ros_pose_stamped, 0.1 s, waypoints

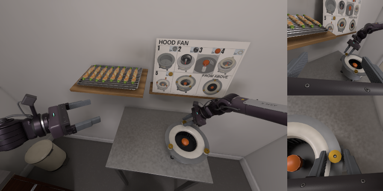R 531 -263 158, 10 57 -82, 99 -17 1, 34. L 394 194 447, 56 -79 -22, -79 -60 14, 110. Base. Head 0 44. Camera 137 0 774, 72 0 -70, 0 -100 0
right_pose: {position: {x: 0.5315, y: -0.2629, z: 0.1576}, orientation: {x: -0.727, y: -0.616, z: -0.233, w: 0.193}}
right_gripper: {position: 0.0340}
left_pose: {position: {x: 0.3935, y: 0.1938, z: 0.4467}, orientation: {x: 0.719, y: -0.306, z: 0.532, w: 0.326}}
left_gripper: {position: 0.1100}
base: {forward: 0.0000, left: 0.0000, turn_left: 0.000}
head: {pan: 0.005, tilt: 0.768}

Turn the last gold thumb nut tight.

right_pose: {position: {x: 0.5318, y: -0.2620, z: 0.1583}, orientation: {x: -0.697, y: -0.650, z: -0.223, w: 0.205}}
right_gripper: {position: 0.0000}
left_pose: {position: {x: 0.3932, y: 0.1947, z: 0.4467}, orientation: {x: 0.719, y: -0.307, z: 0.532, w: 0.326}}
base: {forward: 0.0000, left: 0.0000, turn_left: -0.001}
head: {pan: 0.005, tilt: 0.772}
